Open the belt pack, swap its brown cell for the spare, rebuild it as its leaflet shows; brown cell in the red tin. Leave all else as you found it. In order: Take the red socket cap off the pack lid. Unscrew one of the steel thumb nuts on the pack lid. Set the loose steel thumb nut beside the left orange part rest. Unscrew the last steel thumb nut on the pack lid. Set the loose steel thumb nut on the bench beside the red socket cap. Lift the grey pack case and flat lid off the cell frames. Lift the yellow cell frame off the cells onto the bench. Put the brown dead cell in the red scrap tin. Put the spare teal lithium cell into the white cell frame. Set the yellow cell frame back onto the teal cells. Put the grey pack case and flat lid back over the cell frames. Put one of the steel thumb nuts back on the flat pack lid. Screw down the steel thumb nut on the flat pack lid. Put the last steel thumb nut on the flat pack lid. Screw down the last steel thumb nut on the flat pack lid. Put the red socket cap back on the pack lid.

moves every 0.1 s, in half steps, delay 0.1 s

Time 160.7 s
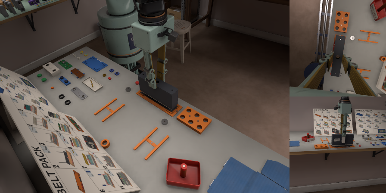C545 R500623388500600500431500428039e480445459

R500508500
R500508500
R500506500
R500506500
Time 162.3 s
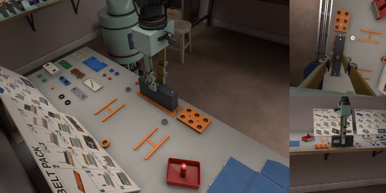C545 R500626388500600500431500428048e480447457

hold
hold
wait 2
R500466502
R500434498500500500486
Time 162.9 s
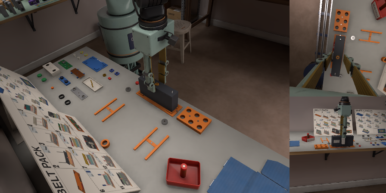C545 R500623388500600500431500428054e480446458

R502436484500496500500
R506464463500492500500
R511482434502490500500
R514486414500490500500
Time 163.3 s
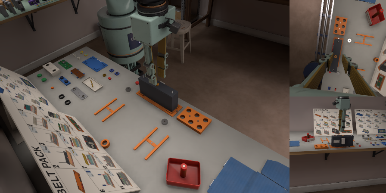C545 R501613383500600500434500425040e479443462

R515502400500490500500
R513510404498490500500
R509522422498490500500
R508532447496490500500
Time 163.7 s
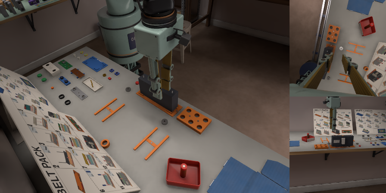C545 R504613362500600502440501420040e480452451

R505546473496494498500
R501558494496498498500
R500568500
R500572502
